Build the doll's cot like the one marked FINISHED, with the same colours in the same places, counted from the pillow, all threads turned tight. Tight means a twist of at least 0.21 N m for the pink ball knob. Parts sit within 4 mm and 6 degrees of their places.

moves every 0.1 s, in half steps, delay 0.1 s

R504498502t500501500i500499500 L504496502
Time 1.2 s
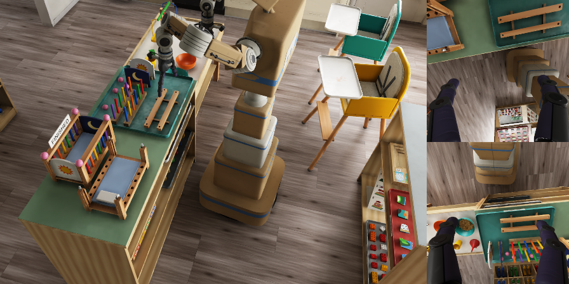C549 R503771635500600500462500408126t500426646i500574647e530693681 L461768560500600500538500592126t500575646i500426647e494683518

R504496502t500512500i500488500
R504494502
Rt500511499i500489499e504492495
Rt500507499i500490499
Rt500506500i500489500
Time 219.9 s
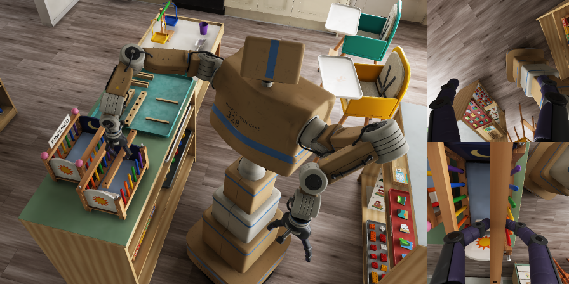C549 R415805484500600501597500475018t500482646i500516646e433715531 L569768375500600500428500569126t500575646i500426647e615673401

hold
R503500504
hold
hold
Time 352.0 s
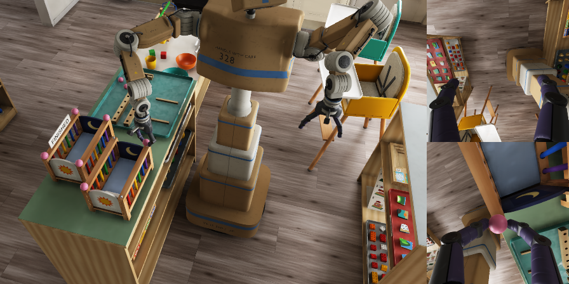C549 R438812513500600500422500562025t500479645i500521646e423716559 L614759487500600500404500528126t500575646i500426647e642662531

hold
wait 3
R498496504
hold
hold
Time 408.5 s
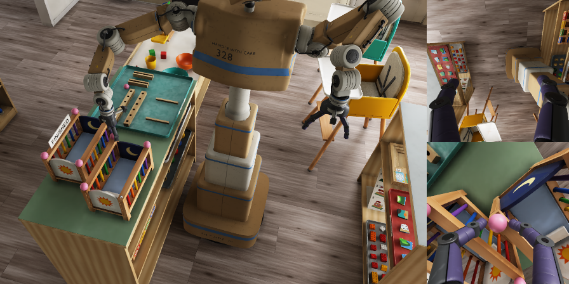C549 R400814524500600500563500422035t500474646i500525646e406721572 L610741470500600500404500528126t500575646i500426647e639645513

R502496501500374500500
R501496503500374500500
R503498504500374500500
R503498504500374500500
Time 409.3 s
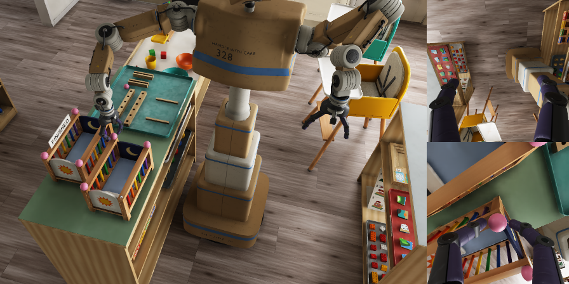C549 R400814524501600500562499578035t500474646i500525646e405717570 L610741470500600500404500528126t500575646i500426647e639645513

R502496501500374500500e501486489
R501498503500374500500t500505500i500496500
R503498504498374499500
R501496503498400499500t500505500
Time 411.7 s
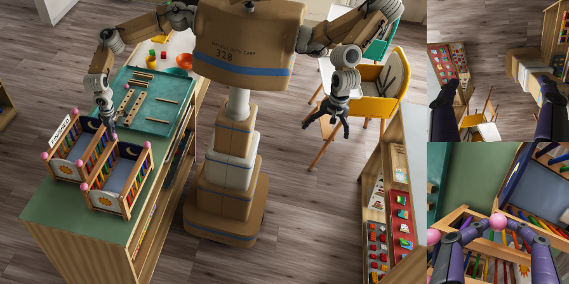C549 R399814524500600500502500400024t500479645i500520646e406721572 L610741470500600500404500528126t500575646i500426647e639645514

R504498502500628500500i500480493
R504498502500626500500t500513495i500481493
R504498502500624500500t500512496i500482494
R504498502500602500500t500506498i500491497
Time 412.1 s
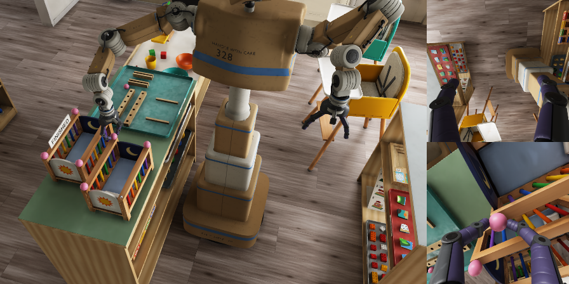C549 R400814524500600501423500436024t500480646i500520646e406724572 L610741470500600500404500528126t500575646i500426647e639645513

R504498502500560500500t500501500i500499500
R504498502500526500500t500498500i500502500
R502498501t500496500i500504500
hold
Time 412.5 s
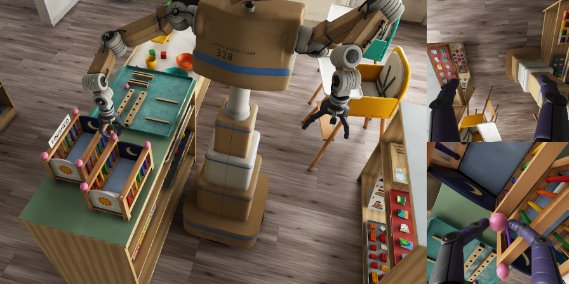C549 R400814524501600501404501471028t500478646i500523646e407726573 L610741470500600500404500528126t500575646i500426647e639645513

hold
Rt500498500
hold
R502496501499492502500
R502496501497452501500t500499500i500501500
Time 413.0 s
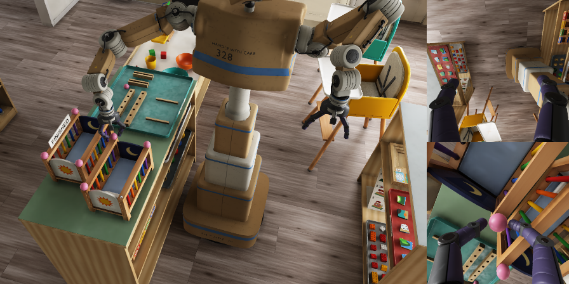C549 R400814524501600501405501470034t500474646i500525646e407726572 L610741470500600500404500528126t500575646i500426647e639645513

R504498502498406499500
R504498502500380500500e497484492
R502496501500376500500
R502496501500372500500
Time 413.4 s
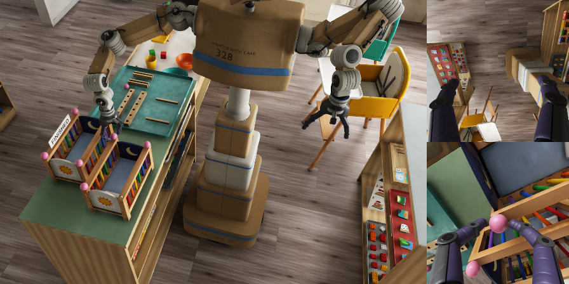C549 R400814524500600500442500419036t500474646i500526646e406724572 L610741470500600500404500528126t500575646i500426647e639645513

R503498504500372500500
R501496503500372500500
R501496503500372500500
R504496502500374500500
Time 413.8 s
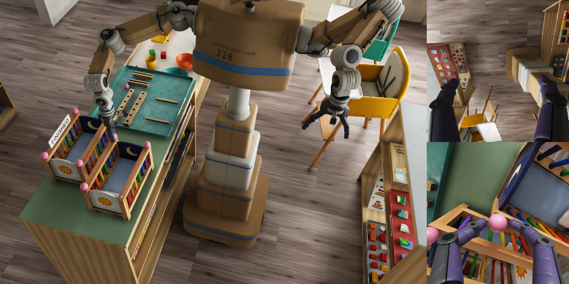C549 R400814524500600500528500404036t500474646i500526646e406722572 L610741470500600500404500528126t500575646i500426647e639645513

R504498502500374500500
R502496501498374499500
R501496503500374500500
R501496503500374500500
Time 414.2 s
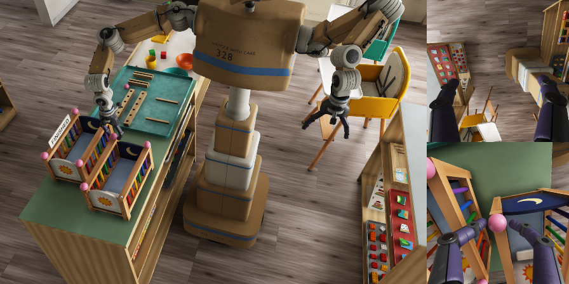C549 R400814524501600500592499462036t500474646i500526646e405720571 L610741470500600500404500528126t500575646i500426647e639645513

R504498502500372500500e500486491
R504496502500372500500
R501496503499376502500
R503496504498372499500
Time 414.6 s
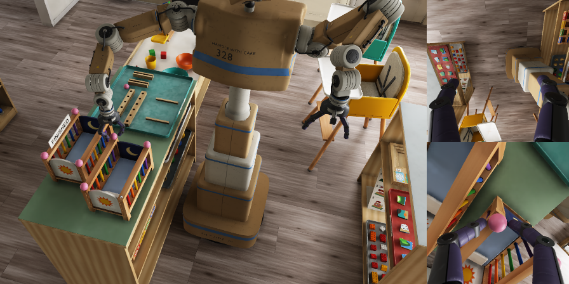C549 R400814524500600500588500548036t500474646i500526646e405717570 L610741470500600500404500528126t500575646i500426647e639645513

R503498504498372499500
R502496501500374500500
R502496501499374502500t500505500i500496500
R502496501500372500500
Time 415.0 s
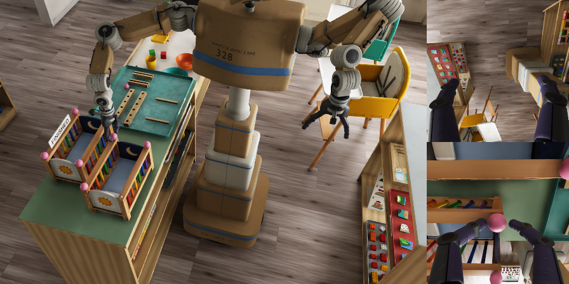C549 R400814524500600500518500598036t500474646i500526646e405716570 L610741470500600500404500528126t500575646i500426647e639645513

R503498504500380500500e501486489
R502498501500424500500t500499500i500496500
R501496503500476500500t500506498i500492498
R501496503500544500500t500515495i500480493
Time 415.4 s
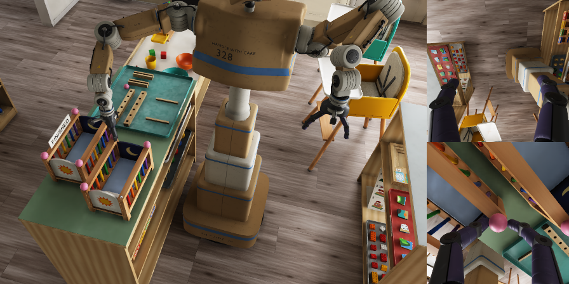C549 R400814524500600500452500588030t500477646i500523646e405713568 L610741470500600500404500528126t500575646i500426647e639645513

R503498504500594500500t500523491i500470486
R504498502500620500500i500471486
R503498504500628500500i500472488
R503498504500630500500t500519493i500474489
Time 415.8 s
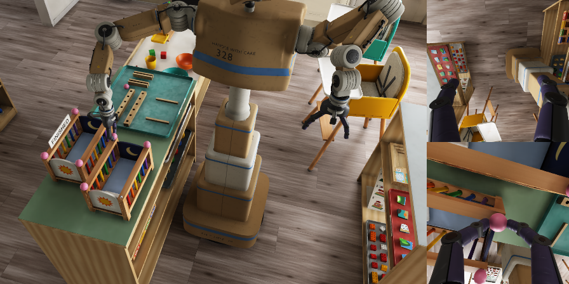C549 R400814524501600500515500599024t500480645i500520646e405715569 L610741470500600500404500528126t500575646i500426647e639645513

R503498504500626500500t500518493i500475490
R503498504502628501500t500517494i500476491
R503498504502626501500i500477491
R504498502500626500500t500516494i500478491e503506495
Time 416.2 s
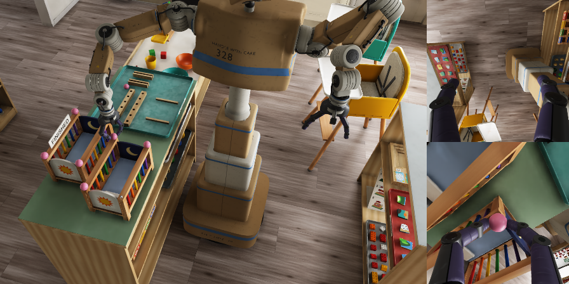C549 R400814524500600500587500550024t500479646i500520646e405717571 L610741470500600500404500528126t500575646i500426647e639645513

R504498502500628500500i500479492
R504498502500628500500t500515495i500480493
R504498502500628500500t500514495i500481493
R504498502500628500500
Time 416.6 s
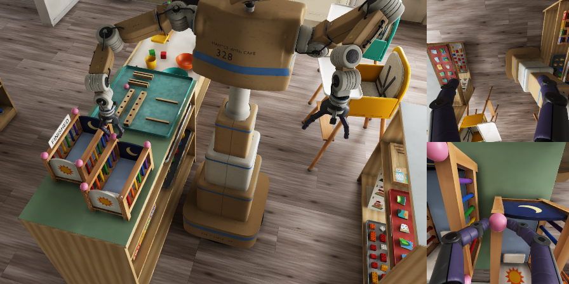C549 R400814524500600500593500464024t500479646i500520646e405719571 L610741470500600500404500528126t500575646i500426647e639645513

R504498502500628500500i500482493
R504498502500628500500t500513495
R504498502500626500500
R504498502498628499500
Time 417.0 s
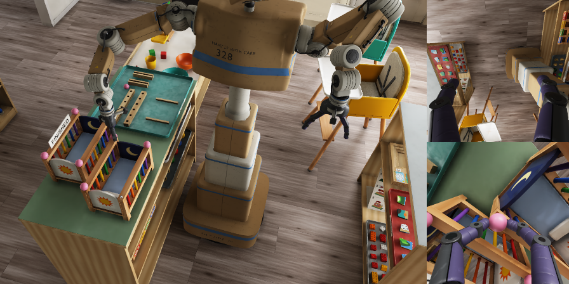C549 R400814524500600500530500405025t500479646i500520646e406721572 L610741470500600500404500528126t500575646i500426647e639645513

R504498502498628499500
R504498502500628500500e502504496
R504498502500626500500
R504498502500628500500t500514495i500480492
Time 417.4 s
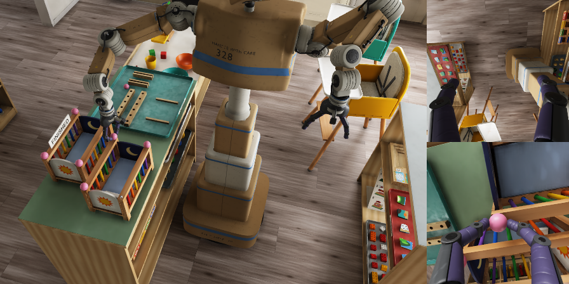C549 R400814524500600500443500418025t500480645i500521646e406723572 L610741470500600500404500528126t500575646i500426647e639645513

R502498501500616500500t500511497i500484495
R502498501500582500500t500503499i500494499
R502498501500542500500t500499500i500501500
Rt500497500i500503500
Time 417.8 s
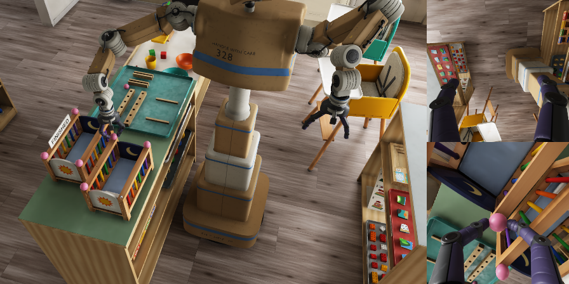C549 R400814524500600500404500473026t500479646i500521646e407725573 L610741470500600500404500528126t500575646i500426647e639645513

Rt500497500i500503500
hold
hold
R503496504499450502500t500499500i500502500
